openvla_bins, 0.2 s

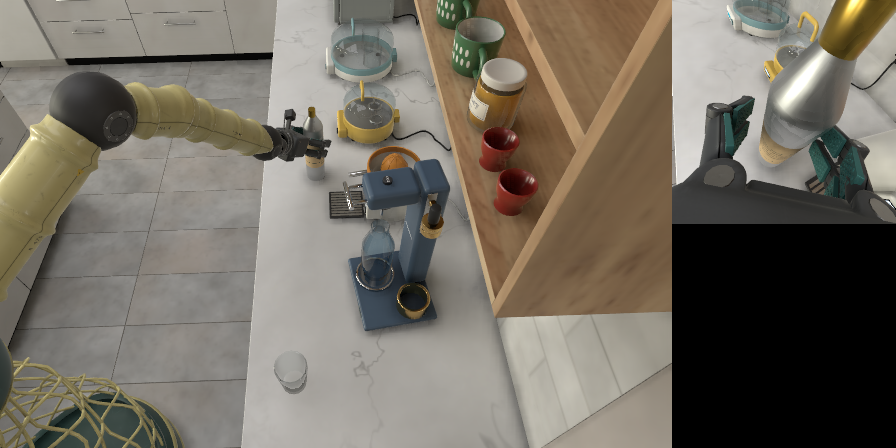R -69 -235 1352, 46 -16 88, 82 45 -35, 82. Camera 1082, -1 -60 -80

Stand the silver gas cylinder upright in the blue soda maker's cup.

130 126 131 128 128 128 187
